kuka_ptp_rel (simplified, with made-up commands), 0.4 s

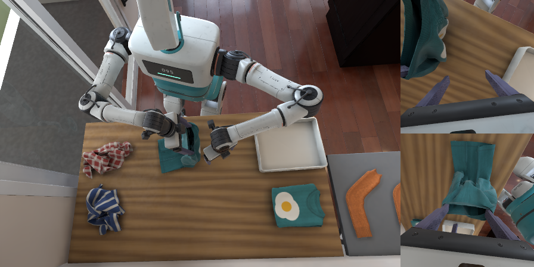R joints 91 1 -73 90 -81 89 -23, 351 138 1013, -14 31 -94, -92 -40 0, 112. L joints 127 63 -123 124 -77 82 105, 365 278 943, 0 0 -100, -76 65 0, 110. Torso joints 332. Base. Camera 563 316 1899, -27 -15 -95, -30 95 -7

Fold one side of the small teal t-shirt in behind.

R: PTP_REL {A1 -0.12, A2 -0.67, A3 -0.29, A4 -0.24, A5 -0.30, A6 -0.46, A7 0.29}
R: GRIP(112.7)
